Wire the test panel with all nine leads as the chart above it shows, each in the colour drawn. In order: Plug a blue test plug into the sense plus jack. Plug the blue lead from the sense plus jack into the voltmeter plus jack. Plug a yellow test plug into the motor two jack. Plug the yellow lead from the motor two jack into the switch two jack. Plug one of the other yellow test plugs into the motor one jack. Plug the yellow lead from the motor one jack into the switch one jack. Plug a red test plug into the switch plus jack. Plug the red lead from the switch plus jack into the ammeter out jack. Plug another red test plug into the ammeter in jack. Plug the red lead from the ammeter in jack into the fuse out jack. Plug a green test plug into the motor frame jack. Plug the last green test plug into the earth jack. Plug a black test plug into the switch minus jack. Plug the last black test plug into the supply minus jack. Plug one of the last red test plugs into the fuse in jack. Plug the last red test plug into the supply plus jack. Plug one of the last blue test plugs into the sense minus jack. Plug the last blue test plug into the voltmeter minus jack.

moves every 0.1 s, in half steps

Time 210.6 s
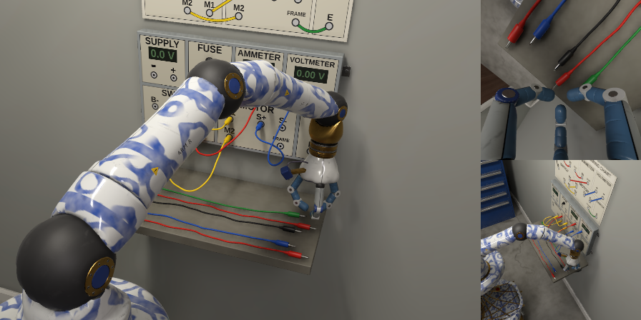C529 R549654465497599490504510599022t500481633i516509633m484509633e492565421

hold
hold
hold
hold
R494506501
R486512503
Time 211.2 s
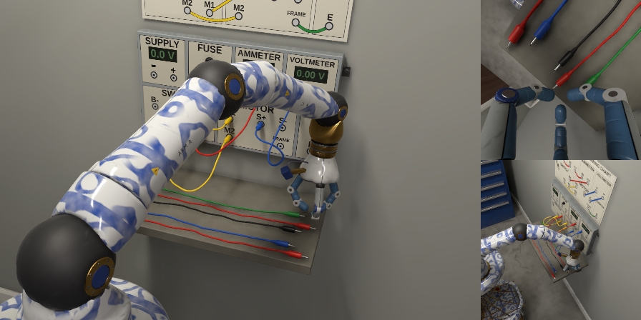C529 R548654465496599489504511599022t500481633i516509633m484509633e492565421

R473520504502500499500
R469526504
R471530505
R479530504
R487526500
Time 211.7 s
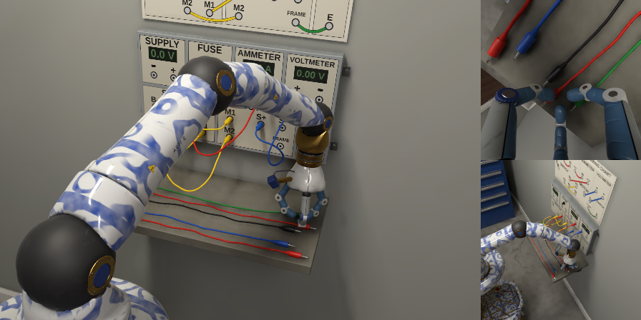C529 R542661467497599490504510599022t500481633i516509633m484509633e489564423

R493520499
R498514501
R500508500
hold
R500504500m499501501
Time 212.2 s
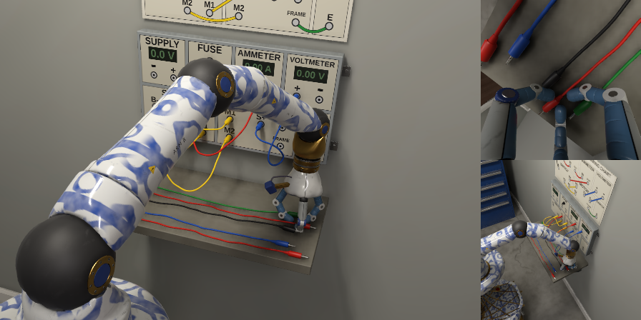C529 R541664466497599490504510599021t500481632i516509632m484509632e488565423

hold
hold
Rm499502502
R500504500t500505500i496498500m503499501
R501504502
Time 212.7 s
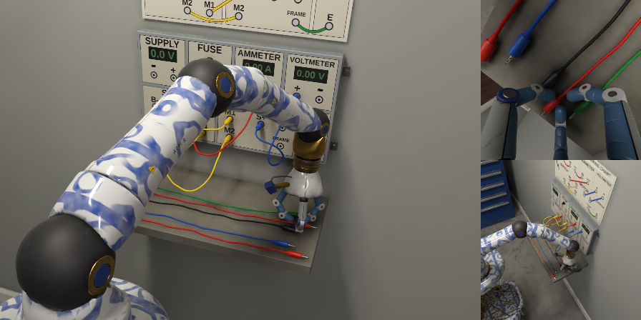C529 R541664466497599490504510599020t500482632i516509632m485509632e488565423

Rt500505500i496498500m504498501
Rt500499500i496498500m499501501
R499504503i496498500
Ri496497500
R500504500i496497500
